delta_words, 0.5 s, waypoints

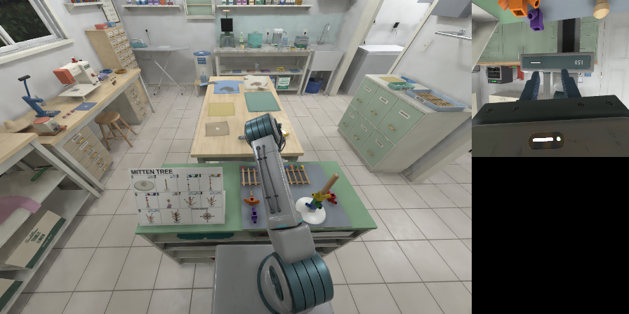R 158 621 438, -23 42 -88, 97 9 -21, 37. Base. Camera 1604, 0 72 69, 100 0 0

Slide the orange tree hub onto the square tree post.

R left 73 down 72 away 11 tipaway 19 ccw 5 tipright 9 B500500500
